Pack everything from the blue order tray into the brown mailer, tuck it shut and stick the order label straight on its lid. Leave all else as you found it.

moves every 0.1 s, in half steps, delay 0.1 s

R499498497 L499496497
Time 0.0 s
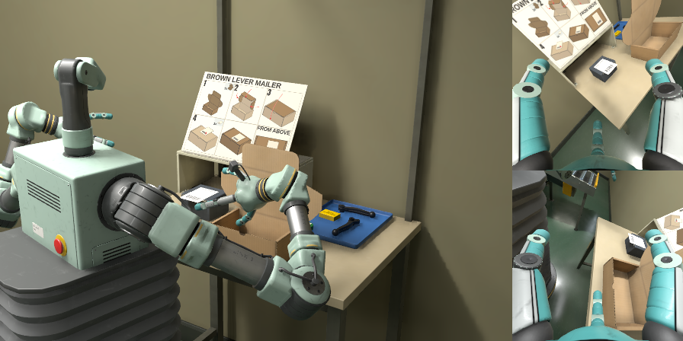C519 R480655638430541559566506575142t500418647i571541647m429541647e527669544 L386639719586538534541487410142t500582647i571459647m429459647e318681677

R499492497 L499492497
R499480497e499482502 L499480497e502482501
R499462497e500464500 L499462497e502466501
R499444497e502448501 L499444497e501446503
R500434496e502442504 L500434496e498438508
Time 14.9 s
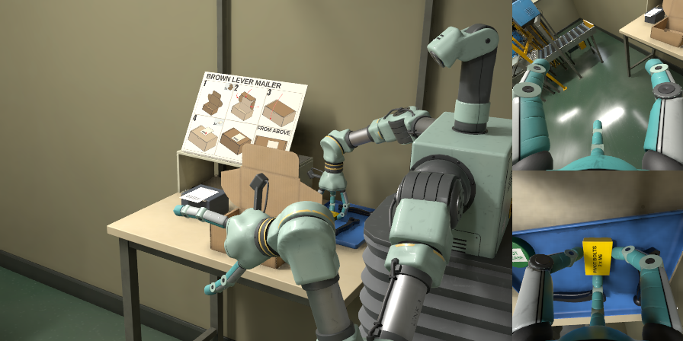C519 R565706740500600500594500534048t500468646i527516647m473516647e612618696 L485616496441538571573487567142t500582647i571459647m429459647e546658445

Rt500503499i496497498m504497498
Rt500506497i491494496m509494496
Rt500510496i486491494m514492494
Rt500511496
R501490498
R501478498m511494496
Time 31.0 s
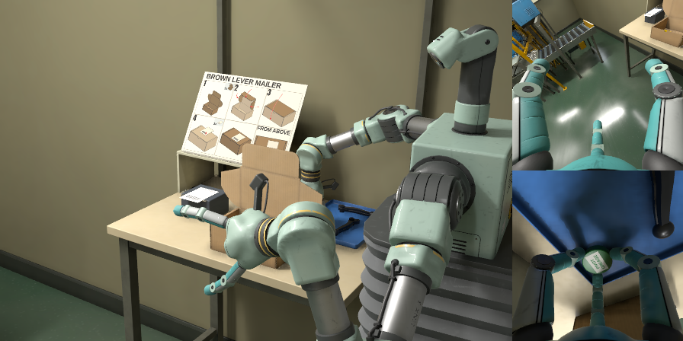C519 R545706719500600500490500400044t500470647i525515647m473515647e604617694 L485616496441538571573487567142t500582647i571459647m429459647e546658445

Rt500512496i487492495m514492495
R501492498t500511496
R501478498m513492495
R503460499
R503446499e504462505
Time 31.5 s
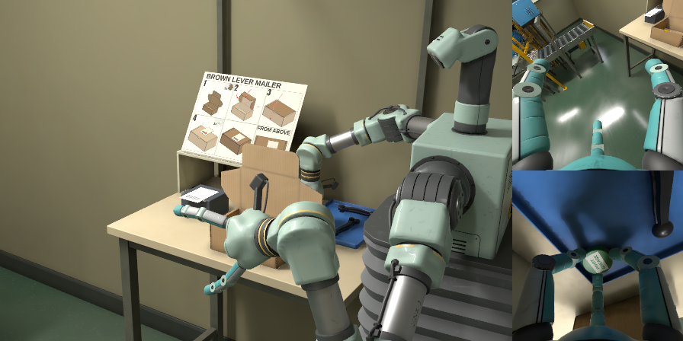C519 R544705718500600500490500400041t500472646i524514646m475515646e604616694 L485616496441538571573487567142t500582647i571459647m429459647e546658445

R503442499e504460505
R503446499e500468504
R503462499
hold
hold
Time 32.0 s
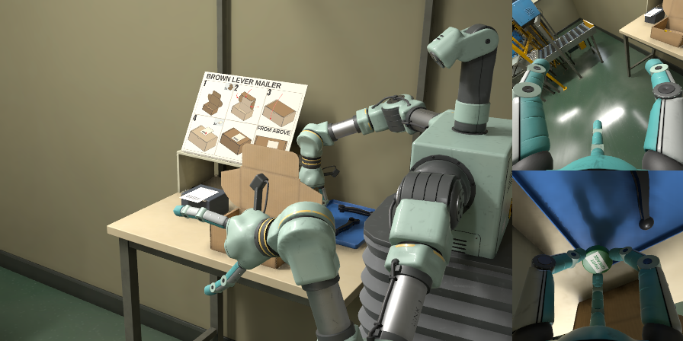C519 R545695719500600500490500400041t500472646i524514646m475515646e606609695 L485616496441538571573487567142t500582647i571459647m429459647e546658445

hold
R508472491500506504500
R515446478499512509500
R528420459497520517500
R539410440495522525500
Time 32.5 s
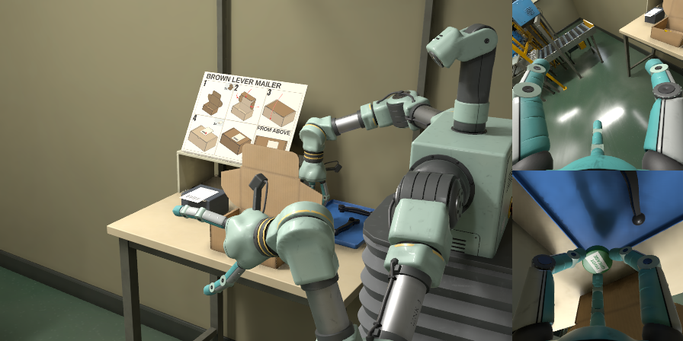C519 R545690717498600500487500401041t500472646i524514646m475515646e610607696 L484616497441538571573487567142t500582647i571459647m429459647e546658445

R547406426489524531500
R548406417484524535500
R546412413480524535500
R543416409476522534500
R538422411470520531500
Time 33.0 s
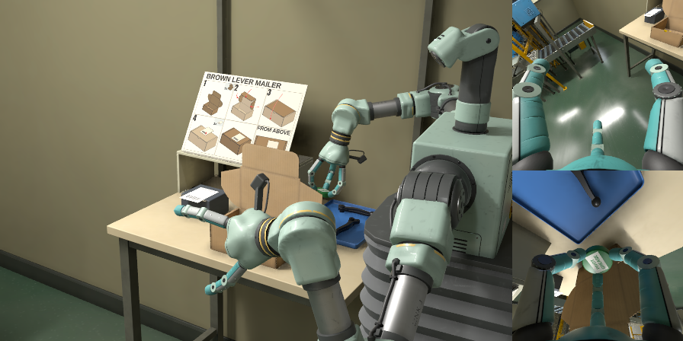C519 R554669700472596494470485406041t500472646i524514646m475515646e637601698 L485616496441538571573487567142t500582647i571459647m429459647e546658445

R531424410467518529500
R523430412464516526500i487494495
R513436413461512524500
R503444414457510519500
R494452418454506515500
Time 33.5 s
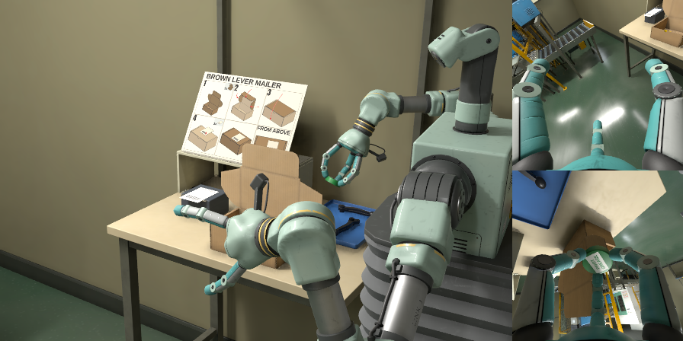C519 R559653680452584476464456418041t500472646i524514646m475515646e657602694 L485616496441538571573487567142t500582647i571459647m429459647e546658445

R483460418454504508500
R471470419454502504500
R452484415455502495500
R437500417458500485500e408496523 Le498500499
R421520424467500474500e372492525
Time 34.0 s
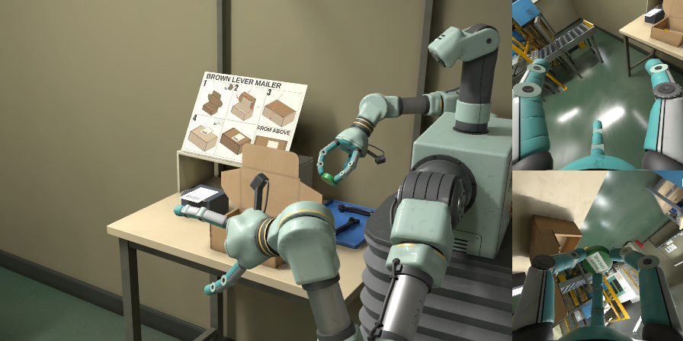C519 R553646661448570451463430439041t500472646i524514646m475515646e655603695 L485616496441538571573487567142t500582647i571459647m429459647e546658445

R412536433479498465500
R411548446492498458500
R416556458503500455500
R422558471512500456500
R429556480518502457500
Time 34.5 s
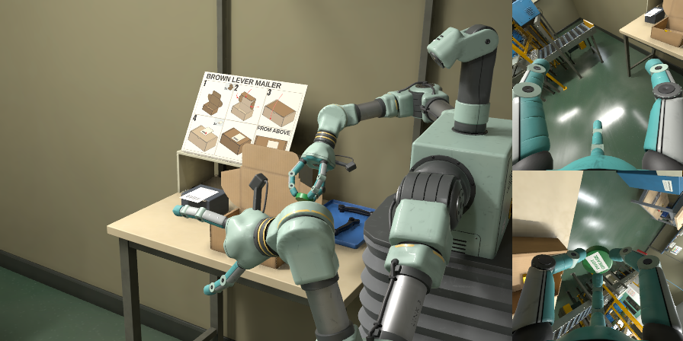C519 R534656648470576442443437447041t500472646i524514646m475515646e623601698 L484616496441538571573487567142t500582647i571459647m429459647e546658445

R434554490521502459500
R439552497523502460500
R444548505526504462500
R448544509530504464500
R454540520534506469500
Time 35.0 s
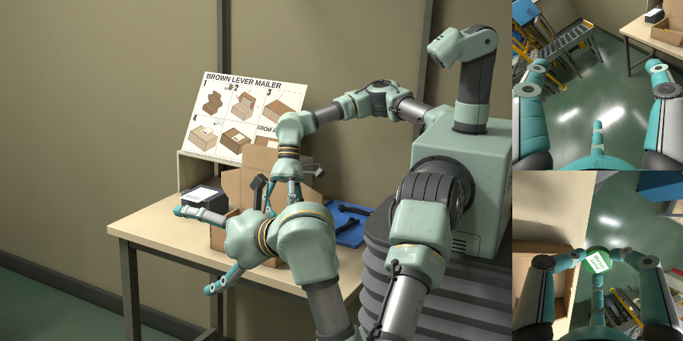C519 R520669647495590456427467440041t500472646i524514646m474515646e592598690 L484616496441538571573487567142t500582647i571459647m429459647e546658445

R462536529537506473500
R473528542539508476500t500510497i488492495
R482520552541510482500
R491512564544512488500
R498508571545512494500
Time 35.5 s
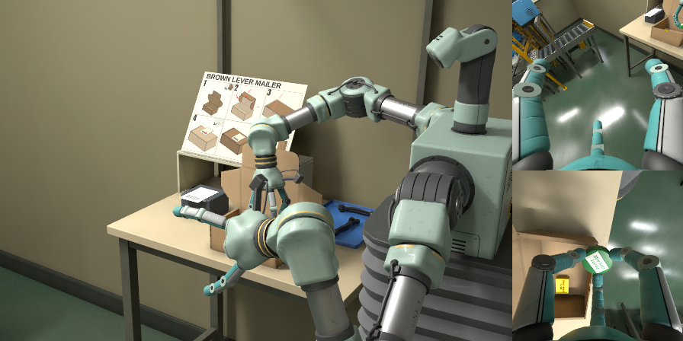C519 R513677656512598483420499440041t500472646i524514646m475515646e572594678 L484616496441538571573487567142t500582647i571459647m429459647e546658445

R509506577545514498500
R515508578543514502500
R518530566536516505500e504512505
R515554550528514507500e506542510
R511582529518510506500e499576509
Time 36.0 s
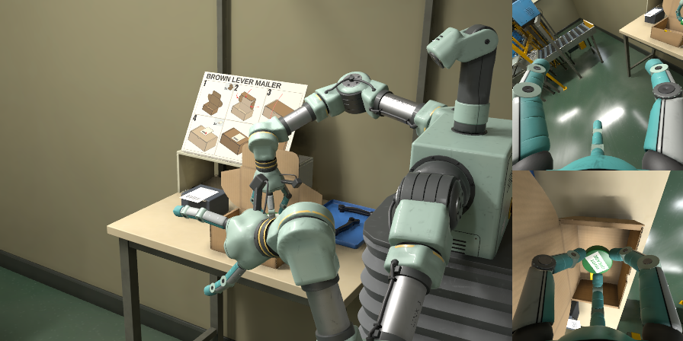C519 R514681672512598513414517452041t500472646i524514646m475515646e570591676 L485616496441538571573487567142t500582647i571459647m429459647e546658445

R507596516e493580500
R504598505
R503588499
R504566498
R503542499
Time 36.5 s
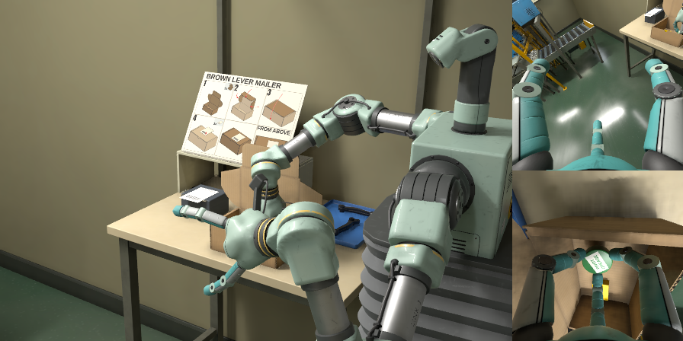C519 R515701675511598518412518456041t500472646i524514646m475515646e569606676 L484616496441538571573487567142t500582647i571459647m429459647e546658445

R502520501
hold
R504500500
hold
hold
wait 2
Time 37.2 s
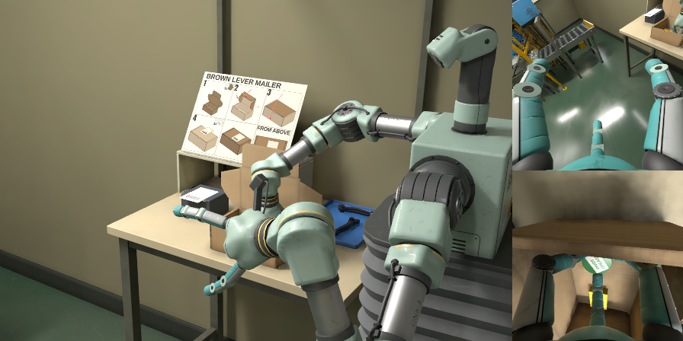C519 R515705675511598518412518456041t500472646i524514646m475515646e568610675 L484616496441538571573487567142t500582647i571459647m429459647e546658445

hold
hold
R503498502
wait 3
Rt500508497i490495496m509493496
Rt500503499i497498499m503498499
Rt500499500i501500500m499500500
Rt500498500i502501500m499501500
Rt500497500i503501500m498502500
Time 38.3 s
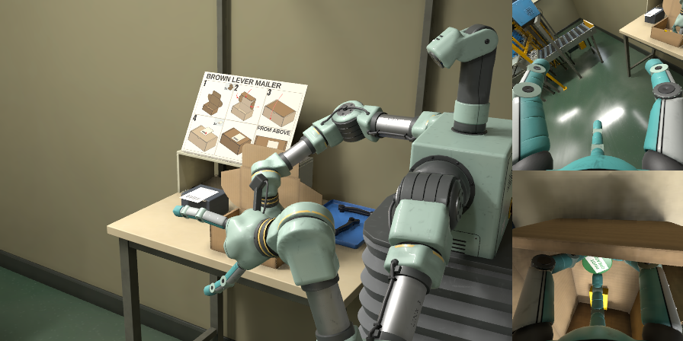C519 R515705675511598518412518456044t500470646i525515646m473515646e568610675 L484616496441538571573487567142t500582647i571459647m429459647e546658445

Rt500496500i504502500m497502500
Rt500495500i505503500m496502500
hold
hold
hold
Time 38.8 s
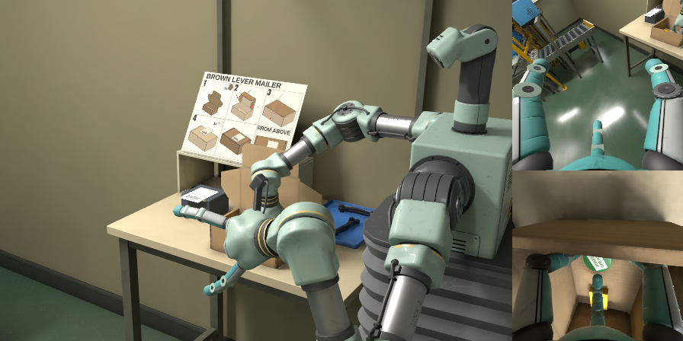C519 R515705675511598518412518456055t500464646i531518646m469518646e568610675 L484616496441538571573487567142t500582647i571459647m429459647e546658445

R503492499
R503472499
R504444500
R504412500
R503390499
R494380487503494495500
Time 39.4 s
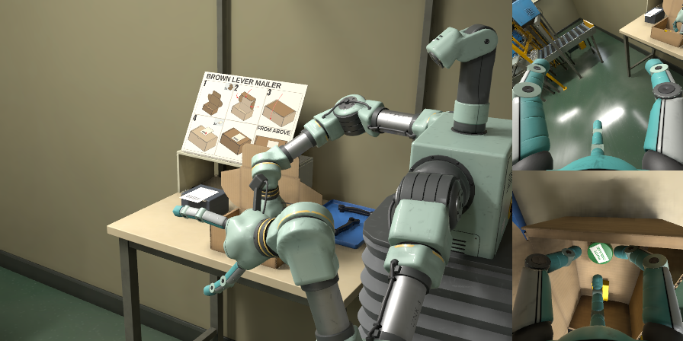C519 R515697675511598518412518455056t500464646i531518646m469518646e570605677 L484616496441538571573487567142t500582647i571459647m429459647e546658445

R482380471508490491500
R465394445517484482500
R453408425525484477500
R454420408530482471500
R469424410530484469500
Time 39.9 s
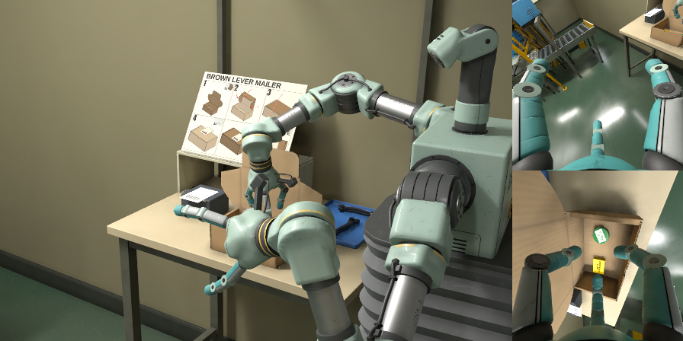C519 R510673668517595527418529450056t500464646i531518646m469518646e562588668 L485616496441538571573487567142t500582647i571459647m429459647e546658445

R509420432522484469500e452460412
R554418459512486472500e495446465
R594422494499490478500
R615434520488492484500
R625446540481492489500
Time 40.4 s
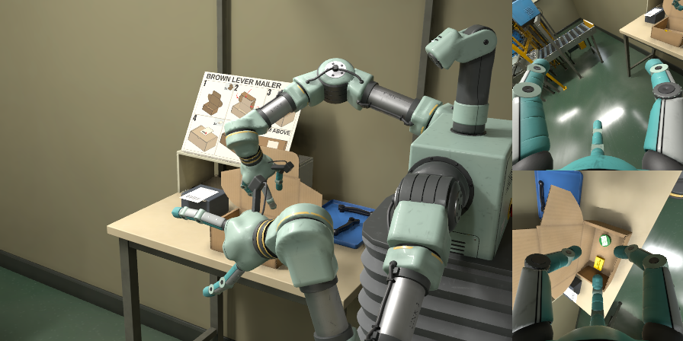C519 R511658654531585543432552448056t500464646i531518646m469518646e555576653 L484617496441538571573487567142t500582647i571459647m429459647e546658445

R625456547475490490500
R625464551468486491500
R624472553464482491500
R620486560463478492500
R614502566464474495500e632522588
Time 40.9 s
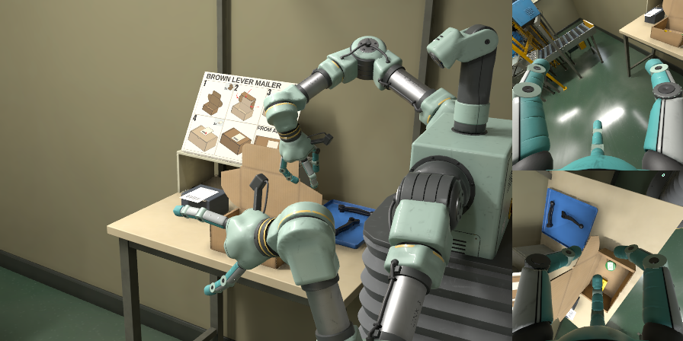C519 R540646664535589530443545432056t500464646i531518646m469518646e579566674 L484616496441538571573487567142t500582647i571459647m429459647e546658445

R601522577463470500500e632546583
R590540584466470503500e631568578
R576560592472470509500e624578565
R564572597476472514500e620588553
R552582597482476520500
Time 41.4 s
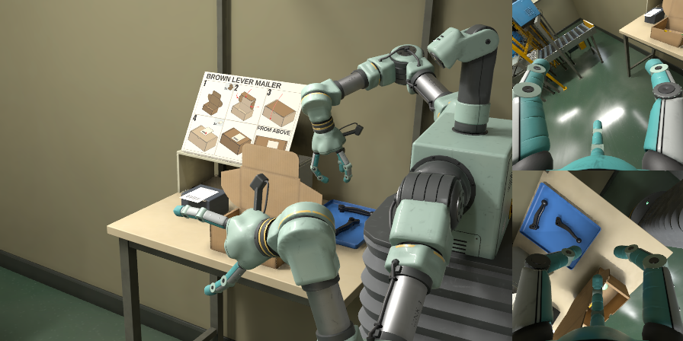C519 R562652680530595512460524412056t500464646i531518646m469518646e609576692 L485616496441538571573487567142t500582647i571459647m429459647e546658445

R543588597485478522500
R537592593487478523500
R530594591490478522500
R525598588491480523500
R522600582493482524500
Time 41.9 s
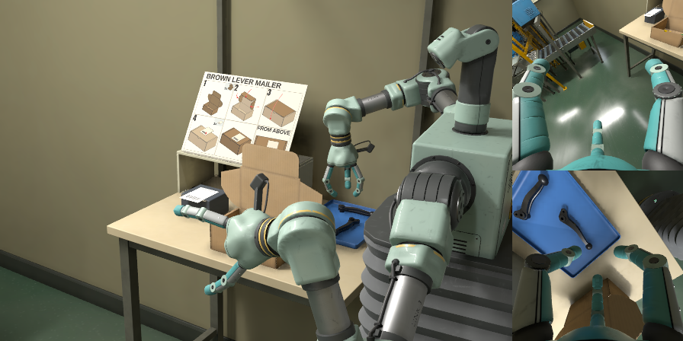C519 R570672701514599503474507404056t500464646i531518646m469518646e629593698 L485616496441538571573487567142t500582647i571459647m429459647e546658445

R517592567495484520500
R512578546498486515500
R507548525499490509500
hold
R502502501
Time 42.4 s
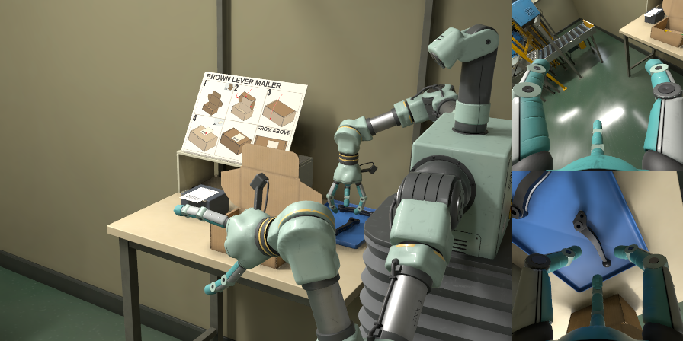C519 R573692715501600500486500401056t500464646i531518646m469518646e635603698 L485616497441538571573487567142t500582647i571459647m429459647e546658445

hold
hold
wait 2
R499498497
hold
hold
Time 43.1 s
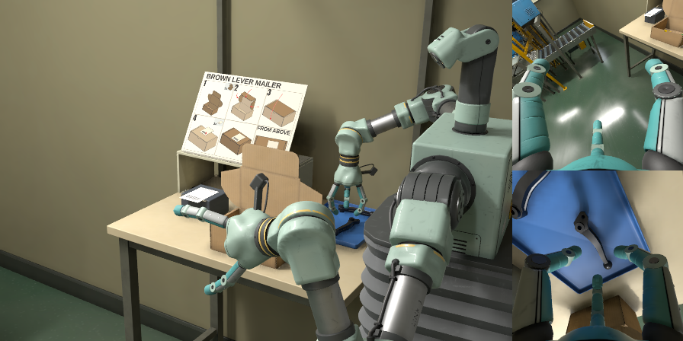C519 R573692715500600500486500401056t500464646i531518646m469518646e635603698 L485616496441538571573487567142t500582647i571459647m429459647e546658445

hold
hold
R501514498t500505500i496498500m504498500
R501532498
R501552498i496498500m504498500
R500558500i498498500m503498500
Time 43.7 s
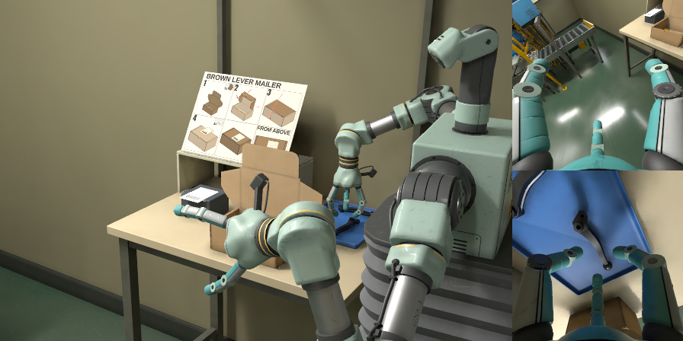C519 R573695715500600500486500401050t500468646i529517646m471517646e634604698 L485616496441538571573487567142t500582647i571459647m429459647e546658445

R502554501t500506498i493496498m507496498e472520500
R501542498t500502500i498499500m502499500
R503522499t500499501i501500501m499501501
Rt500497501m497502501
R503500499
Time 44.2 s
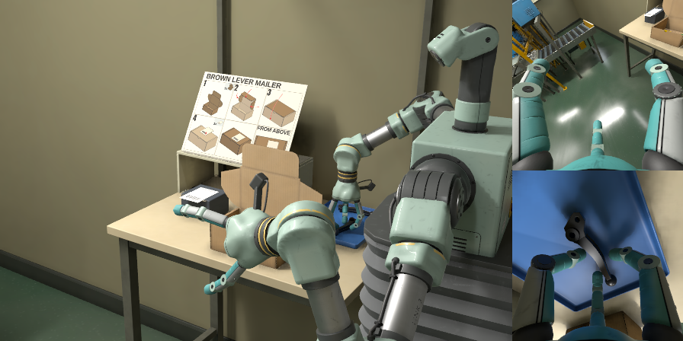C519 R573706715500600500486500401041t500471646i525514646m475514646e629608698 L484616496441538571573487567142t500582647i571459647m429459647e546657445

hold
R501498498
Rt500504500i496498500m504498500
Rt500505500i495498500
Rt500505500i495497500m504498500
Rt500505500i495497500m504497500
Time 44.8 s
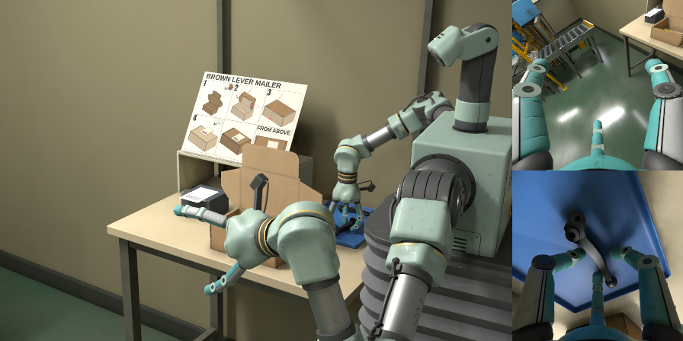C519 R573706715500600500486500401039t500472647i524514647m476514647e629608698 L485616496441538571573487567142t500582647i571459647m429459647e546658445

Rt500505500i495497500m504497500
Rt500505500i495497500m504497500
Rt500505500i495497500m504498500
Rt500505500i499500499m504498500
Rt500505500m505498500
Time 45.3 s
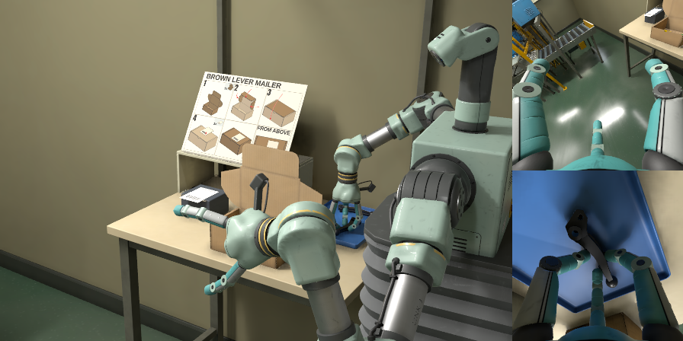C519 R573706715500600500486500401026t500479647i518510647m481510647e629608698 L485616496441538571573487567142t500582647i571459647m429459647e546658445

Rt500506500m505498500
Rt500506500m505497500
Rt500506500i499499500m505497500
Rt500506500m505497500
Rt500507499m506497499
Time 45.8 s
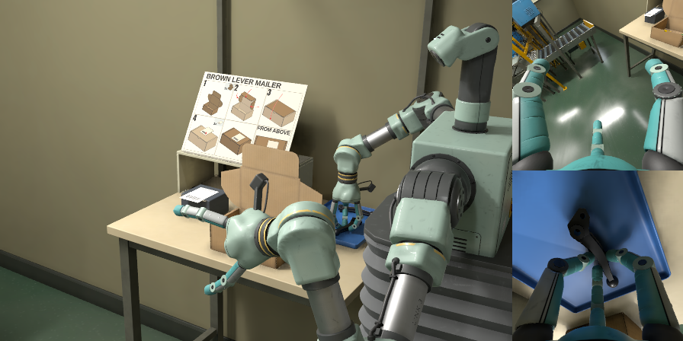C519 R573706715500600500486500401019t500486647i520512647m486508647e629608698 L485616496441538571573487567142t500582647i571459647m429459647e546658445

Rt500507499m506497499
Rt500506499i498499499m506497499
Rm505498500
Rt500503498i494496498m503499498
Rt500507496i489493495m508496494
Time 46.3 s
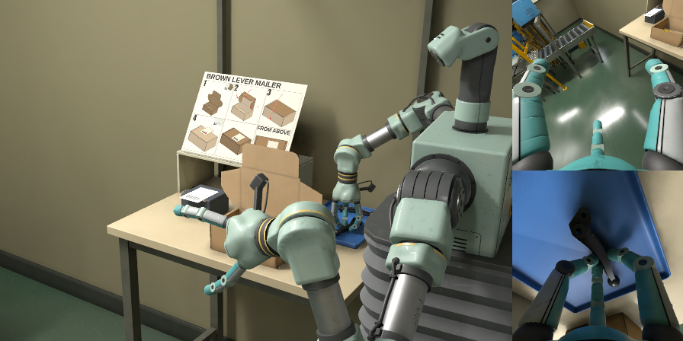C519 R573706715500600500486500401011t500493648i521513648m492504647e629608698 L485616496441538571573487567142t500582647i571459647m429459647e546658445

Rt500511494i484490493m513493491
R503496499t500511494i483490492m514492491
R503484499t500511494
R501470498
R501452498i484490492
